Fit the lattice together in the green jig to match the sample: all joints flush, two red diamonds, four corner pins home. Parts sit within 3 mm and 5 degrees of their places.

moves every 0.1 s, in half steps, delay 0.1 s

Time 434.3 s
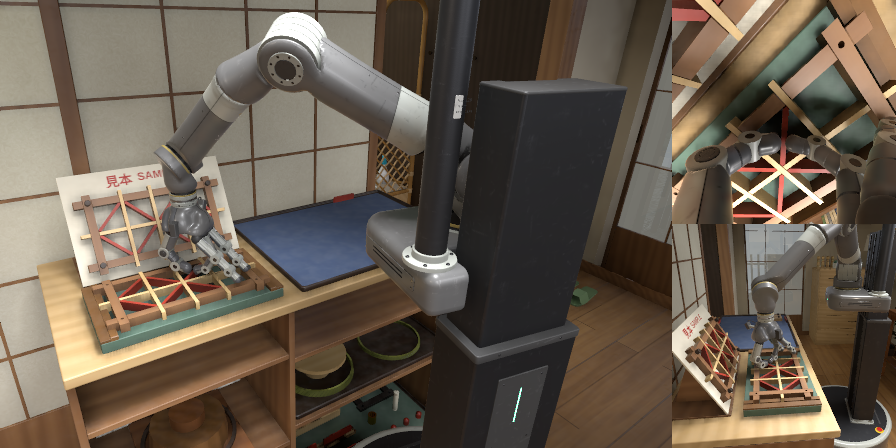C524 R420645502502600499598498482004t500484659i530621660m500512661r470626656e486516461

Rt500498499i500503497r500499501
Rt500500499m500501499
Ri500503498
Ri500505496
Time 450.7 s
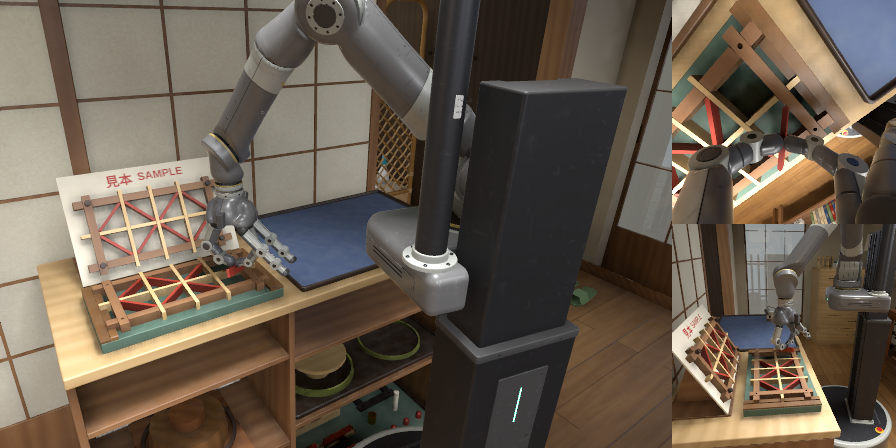C524 R447637497502600499598498483000t500487659i530626655m500509660r470627655e502497457

R502510500
R500510500
R500510500
R500510500
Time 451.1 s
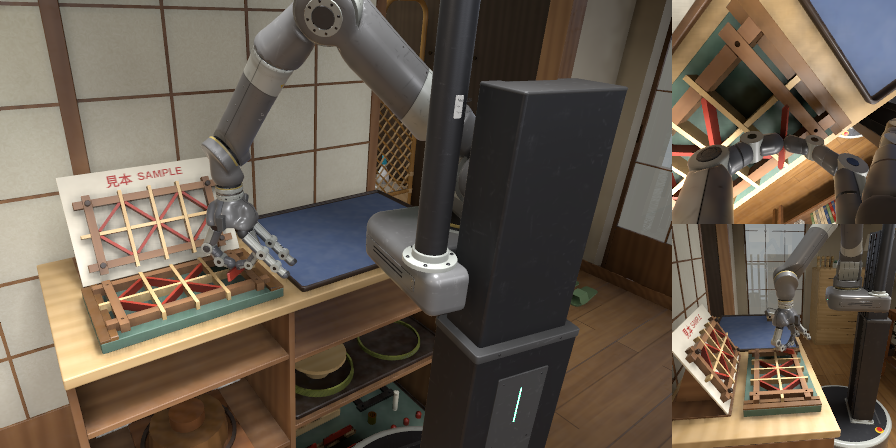C524 R447639497502600500598498482000t500487659i530626655m500509660r470627655e501497457

hold
R502504501
R500504502
hold
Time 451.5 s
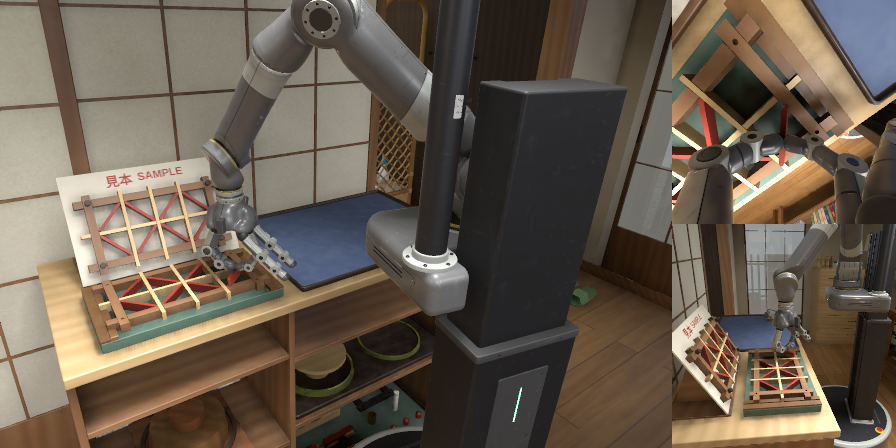C524 R447640497502600500598498483000t500487659i530626655m500509660r470627655e500498457

R500500500
hold
hold
hold
hold
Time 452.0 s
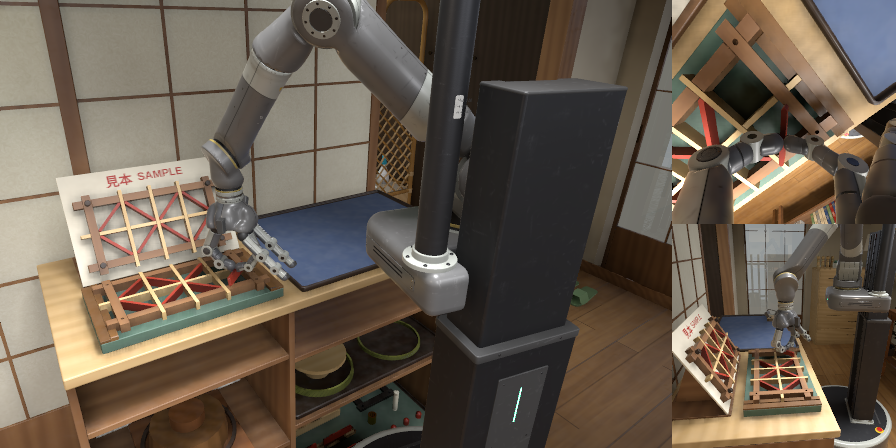C524 R447640497502600500598498483000t500487659i530626655m500509660r470627655e500498457

hold
R500500502
R500496502
R500492500
R498492499
R493496498
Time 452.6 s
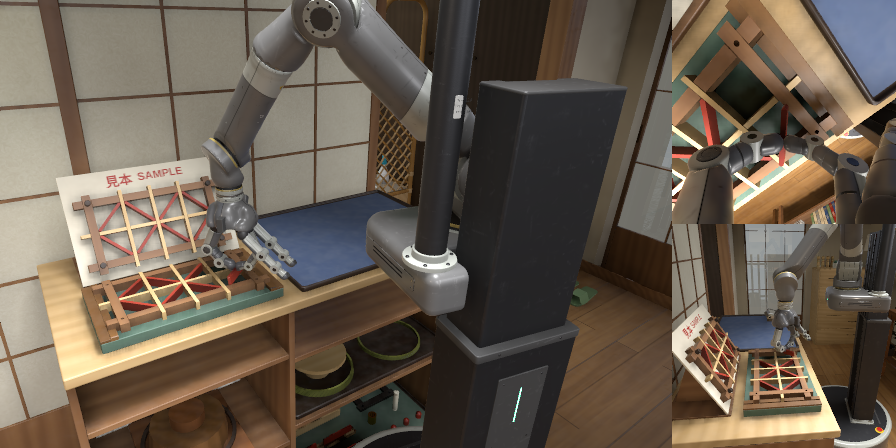C524 R447639497502600499598498483000t500487659i530626655m500509660r470627655e500498457

R491498496
R491500496
hold
hold
